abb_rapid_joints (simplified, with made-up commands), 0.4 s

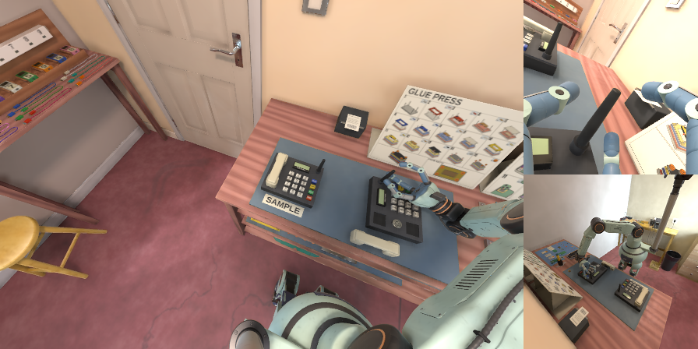R joints 33 66 82 82 101 -67, 519 -79 912, 36 93 4, 93 -36 3, 68, tips 0 -43 147, 37 21 147, -34 21 147. Torso joints 276. Base. Camera 32 236 1508, 45 18 -88, 38 -92 0
MoveAbsJ [33.1,66.3,81.5,82.0,101.1,-67.1], v10, fine, tool0;
g_MoveTo 67.8;
Set_thumb [0.0,-42.9,146.5];
Set_index [36.8,21.4,146.8];
Set_middle [-34.2,20.9,146.5];
Set_torso [276.2];
Set_base [0.0,0.0,0.0];

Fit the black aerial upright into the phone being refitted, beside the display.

MoveAbsJ [35.3,65.3,81.3,80.3,102.4,-66.0], v80, fine, tool0;
g_MoveTo 74.8;
Set_thumb [0.0,-43.0,146.5];
Set_index [36.8,21.9,146.8];
Set_middle [-44.4,24.1,145.9];
Set_base [0.0,-0.1,0.0];
